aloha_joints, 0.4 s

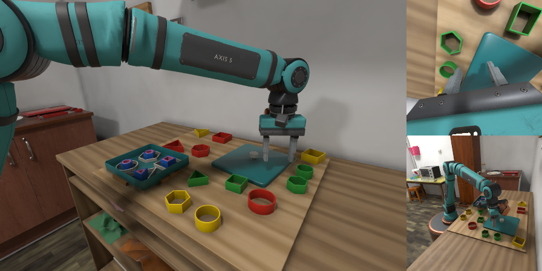R joints 23 22 81 0 76 -60, 812 -320 77, 1 1 -100, -60 80 0, 58. Base. Camera 304 -543 340, 65 68 -34, 71 -70 -5
[0.404, 0.392, 1.419, 0.008, 1.323, -1.048, 0.53, 0.000, 0.000, 0.000]

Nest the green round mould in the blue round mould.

[0.438, 0.521, 1.225, 0.000, 1.390, -1.079, 0.53, 0.000, 0.000, 0.000]
